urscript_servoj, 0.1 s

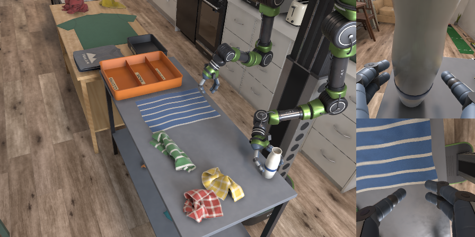R joints -13 -16 133 -12 -78 -163, 399 -171 163, 0 0 -100, -100 10 0, 31, tips 0 -25 146, 12 24 146, -12 23 146. L joints -21 -23 100 -75 -66 -157, 347 347 73, -1 91 -42, 100 1 0, 87, tips 0 53 146, 12 -51 147, -12 -51 147. Torso joints 737. Base. Camera 1150 924 1083, -35 -67 -65, -90 42 5
servoj([-0.2209, -0.2860, 2.3137, -0.2056, -1.3582, -2.8462]) # right
rq_move(192) # right
set_thumb([0.000, -0.025, 0.146]) # right
set_index([0.012, 0.024, 0.146]) # right
set_middle([-0.012, 0.023, 0.146]) # right
servoj([-0.3736, -0.4062, 1.7517, -1.3104, -1.1572, -2.7370]) # left
rq_move(80) # left
set_thumb([0.000, 0.053, 0.146]) # left
set_index([0.012, -0.051, 0.147]) # left
set_middle([-0.012, -0.051, 0.147]) # left
set_torso([0.737])
set_base([0.000, 0.000, 0.0000])

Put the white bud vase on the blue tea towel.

rq_move(191) # right
set_index([0.012, 0.024, 0.147]) # right
set_middle([-0.012, 0.024, 0.146]) # right
rq_move(98) # left
set_thumb([0.000, 0.049, 0.146]) # left
set_index([0.012, -0.046, 0.147]) # left
set_middle([-0.012, -0.046, 0.147]) # left
set_base([0.000, 0.000, -0.0002])
